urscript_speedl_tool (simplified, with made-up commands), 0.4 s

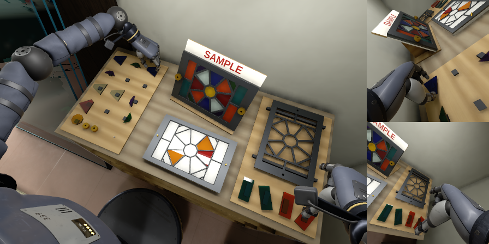R 277 458 47, 0 100 0, 54 0 84, 72, tips 15 -12 123, 15 106 124, 6 44 74, -10 40 66, -21 39 60. L -155 663 570, 0 100 0, -92 0 39, 25, tips 15 -19 124, 15 -74 125, 7 -43 74, -10 -41 66, -21 -39 59. Base. Camera 708, -2 91 42, 100 3 0

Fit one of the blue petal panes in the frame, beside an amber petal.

right: speedl(in_tool([0.000, 0.000, 0.000, 0.00, 0.00, 0.00]), a=5)
right: rq_move(65)
right: set_thumb([0.000, 0.000, 0.000])
right: set_index([0.000, 0.000, 0.000])
right: set_middle([0.000, 0.000, 0.000])
right: set_ring([0.000, 0.000, 0.000])
right: set_little([0.000, 0.000, 0.000])
left: speedl(in_tool([0.001, 0.001, 0.026, -0.02, 0.00, -0.02]), a=5)
left: rq_move(166)
left: set_thumb([0.000, 0.007, 0.000])
left: set_index([0.000, -0.008, 0.000])
left: set_middle([0.000, 0.000, 0.000])
left: set_ring([0.000, 0.000, 0.000])
left: set_little([0.000, 0.000, 0.000])
set_base([0.000, 0.000, 0.000])
